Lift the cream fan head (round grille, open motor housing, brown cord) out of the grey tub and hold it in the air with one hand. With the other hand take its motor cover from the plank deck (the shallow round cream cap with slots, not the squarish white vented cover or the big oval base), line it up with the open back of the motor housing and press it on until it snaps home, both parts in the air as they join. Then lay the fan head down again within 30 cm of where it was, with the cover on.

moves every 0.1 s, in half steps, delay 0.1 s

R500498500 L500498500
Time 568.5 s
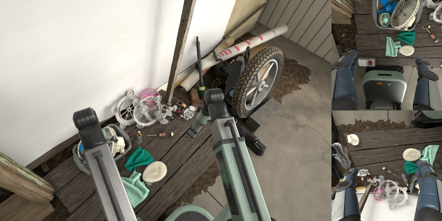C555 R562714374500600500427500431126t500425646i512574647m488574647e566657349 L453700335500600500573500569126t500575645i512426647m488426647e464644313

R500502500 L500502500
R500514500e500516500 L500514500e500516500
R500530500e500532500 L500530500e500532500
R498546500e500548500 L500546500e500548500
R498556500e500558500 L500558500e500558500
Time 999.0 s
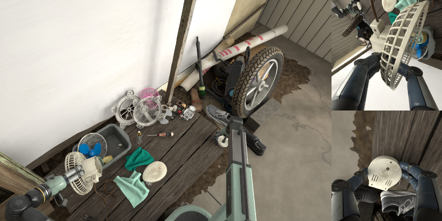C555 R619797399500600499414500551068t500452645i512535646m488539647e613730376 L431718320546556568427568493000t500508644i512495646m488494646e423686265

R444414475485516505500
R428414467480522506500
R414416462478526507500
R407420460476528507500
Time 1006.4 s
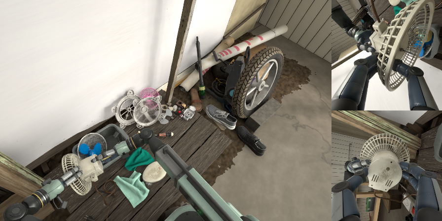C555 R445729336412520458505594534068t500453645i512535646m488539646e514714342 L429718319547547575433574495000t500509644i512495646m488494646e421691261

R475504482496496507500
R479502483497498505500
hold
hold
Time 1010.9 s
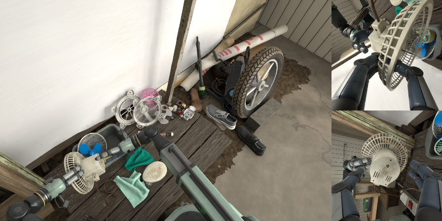C555 R454725339413529461514592538102t500440645i512559647m488559647e524706343 L431718321548546575434575497000t500507643i512495646m488493646e422692262

R596472547500504500500
R607474551500506500500
R615476555500510500500 L504496507498500501500
R616480558500514500500 L508496518495500505500
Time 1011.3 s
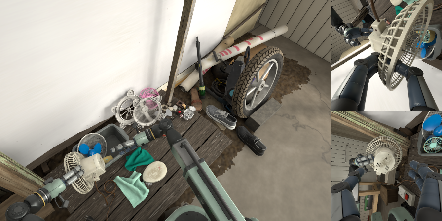C555 R472721348412529463515592537102t500440645i512559647m488559647e540702348 L431718321548546575434575497000t500507643i512495646m488493646e422692262

R616486560500518500500 L514494538488502509500
R615490561500522500500 L518496554482504514500
R615490561500524500500 L527498572475504519500
R615490561500524500500 L530500583472504522500
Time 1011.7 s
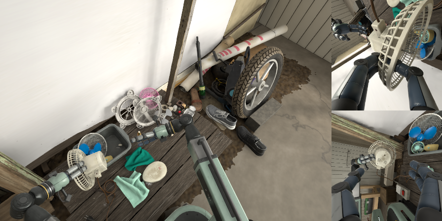C555 R493719359408529474519592535102t500440645i512559647m488559647e559701351 L433719328546555569429570491000t500507643i512495646m488493646e426687273

R615490561500524500500 L535500590471506526500
R613490561500522500500 L534504592473506529500
R604492555500520500500 L536508592474506531500
R590492547500518500500 L536512592478504534500
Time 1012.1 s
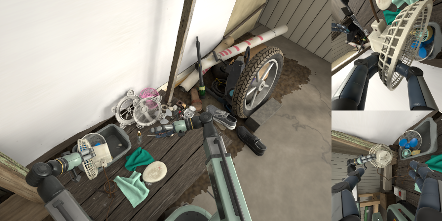C555 R514717370405529488524592532102t500440645i512559647m488559647e576700353 L439721344538574556418555483000t500507643i512495646m488493646e434679294

R568494536500514500500 L536518592480504534500
R546494525500510500500 L537522591483504537500
R524496512 L537530591485506538500
L536534586488506536500
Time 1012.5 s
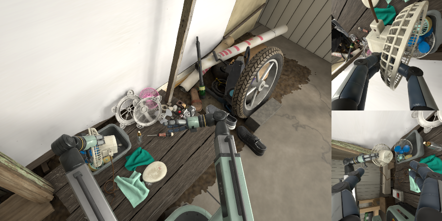C555 R525716377404529496526592530102t500440645i512559647m488559647e584699354 L445726360521587545408533480000t500507643i512495646m488494646e448677315

R502498500 L529542579490504533500
L522550567494504527500
L511560552496502519500
L501564539499502512500
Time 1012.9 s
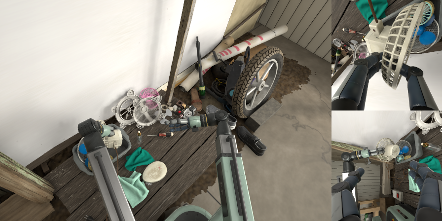C555 R526716377404529496526592530102t500440645i512559647m488559647e584699354 L450735374505592539403513481000t500508643i512495646m488494646e458683329

L494562525501500506500
L492556517
L493542511
L495526505
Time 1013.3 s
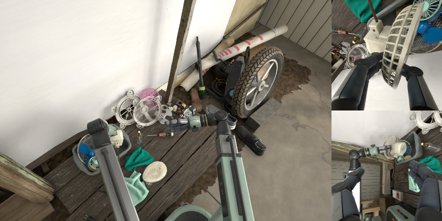C555 R526716377404529496526592530102t500440645i512559647m488559647e584699354 L449747379502592538402509482000t500508643i512495646m488494646e458693333

L496510501
L498500500
hold
hold
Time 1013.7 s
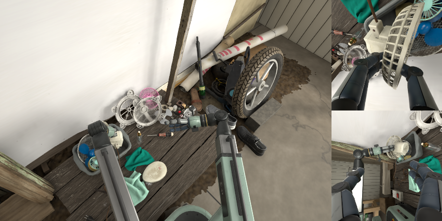C555 R526716377404529496526592530102t500440645i512559647m488559647e584699354 L448750380502592539402510482000t500508643i512495646m488494646e458695334

L500494498500500502500
hold
hold
L500500500499498504500
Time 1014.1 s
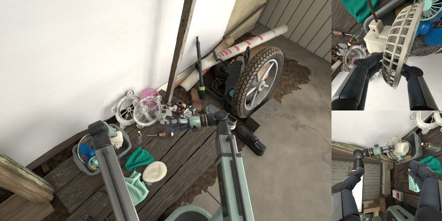C555 R526716377404529496526592530102t500440645i512559647m488559647e584699354 L449750380501592538402509482000t500508643i512495646m488494646e458695334

L502508500498496508500
L506520501495494511500
L508530502494494515500
L508538502492494517500
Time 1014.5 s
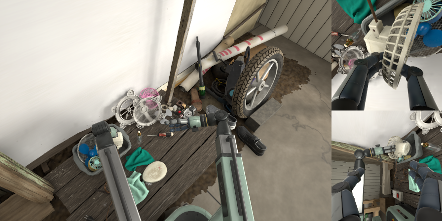C555 R526716377404529496526592530102t500440645i512559647m488559647e584699354 L449754380495593536402503478000t500508643i512495646m488494646e462698335

L510540502494494515500
L510538502495494511500
L510534502498496508500
L510528502499498506500
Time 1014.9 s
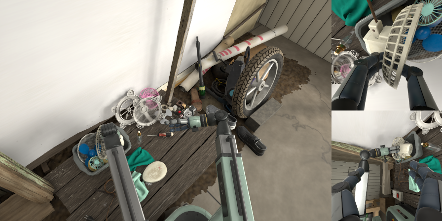C555 R526716377404529496526592530102t500440645i512559647m488559647e584699354 L451762381487594533403495475000t500508644i512495646m488494646e468705337

L508522502
L508516502
L508512502
L506506501
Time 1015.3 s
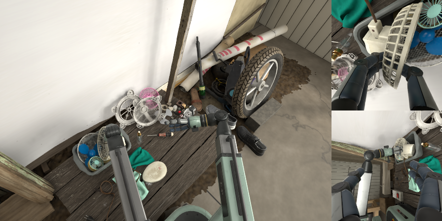C555 R526716377404529496526592530102t500440645i512559647m488559647e584699354 L452767381485593532403493475000t500507644i512495646m488494646e470708338

L504504501
hold
hold
hold
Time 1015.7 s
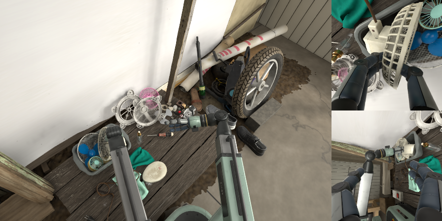C555 R526716377404529496526592530102t500440645i512559647m488559647e584699354 L453768381485593532403493475000t500507643i512495646m488494646e470709338

L500498500500500500500t500476485i500521489m500519490
Lt500491496i500508497m500507497
Lt500501500i500499500m500499500
L500496500t500503500i500497500m500497500
Lt500505499i500496499m500495499
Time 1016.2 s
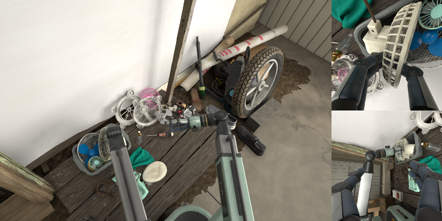C555 R526716377404529496526592530102t500440645i512559647m488559647e584699354 L453768381485593532403493475001t500510644i512492647m488492647e470709338

Lt500519500i500481499m500481499
Lt500517501i500480499m500482500
Lt500511501i500486500m500487500
Lt500503501m500495500
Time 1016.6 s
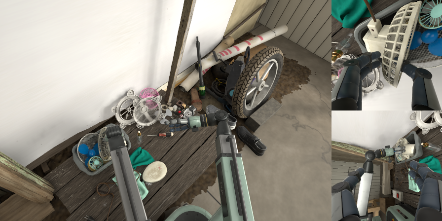C555 R526716377404529496526592530102t500440645i512559647m488559647e584699354 L453768381485593532403493475034t500526645i512474646m488475646e470709338

Lt500501501i500499501m500499501
hold
hold
Li500501500
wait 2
L501490496t500508500i500493500m500492500
L502480492
L505466489
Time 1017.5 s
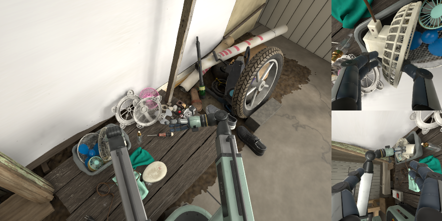C555 R526716377404529496526592530102t500440645i512559647m488559647e584699354 L453767381485593532403493475043t500531646i512471647m488470647e470708338

L507454485
L508442481
L512434476i500499500
L513424472
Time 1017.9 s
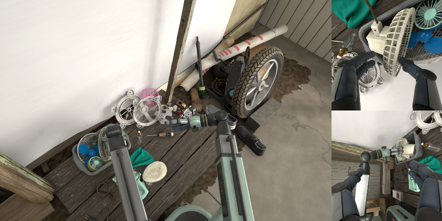C555 R526716377404529496526592530102t500440645i512559647m488559647e584699354 L454759378485593533403493475051t500535645i512467647m488466647e472700334

L518420467
L526416459
L532420452
L531432454
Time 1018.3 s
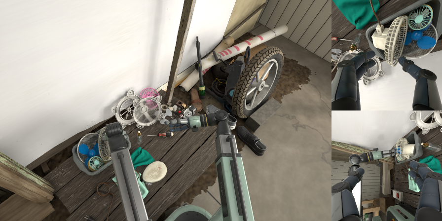C555 R526716377404529496526592530102t500440645i512559647m488559647e584699354 L458745372485593533403493475052t500535645i512466647m488466647e476688327

L525448465
L515468479
hold
hold
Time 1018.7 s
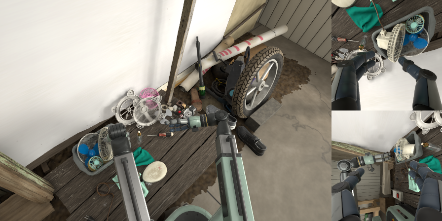C555 R526716377404529496526592530102t500440645i512559647m488559647e584699354 L462736366485593533403493475052t500535645i512466647m488466647e479683323

hold
hold
hold
hold
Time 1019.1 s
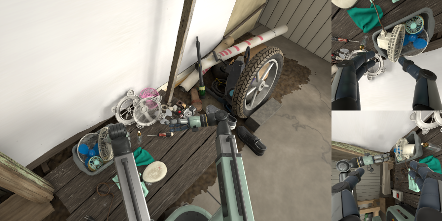C555 R526716377404529496526592530102t500440645i512559647m488559647e584699354 L462736366485593532403493475052t500535645i512466647m488466647e479682323

L498500500
hold
hold
L498498500
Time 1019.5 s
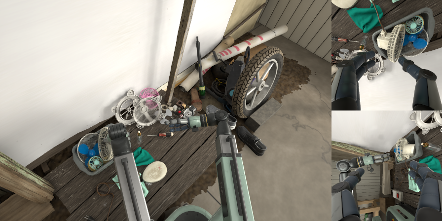C555 R526716377404529496526592530102t500440645i512559647m488559647e584699354 L462736366485593532403493475052t500535645i512466647m488466647e479683323

hold
hold
hold
hold
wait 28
done
